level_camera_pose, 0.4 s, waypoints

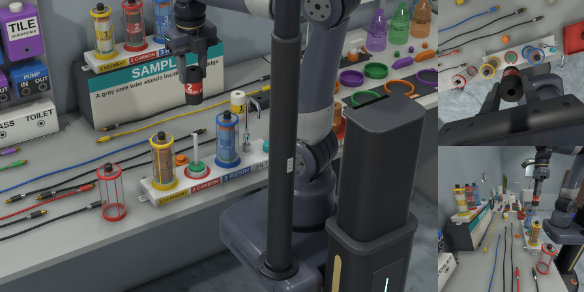R -77 840 1474, 0 100 0, 87 0 49, 40. Base. Camera 1949, -1 58 82, 100 2 0
R481710619500600500587500549040 B500500500

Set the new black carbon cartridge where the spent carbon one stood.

R480744619500600501587500549031
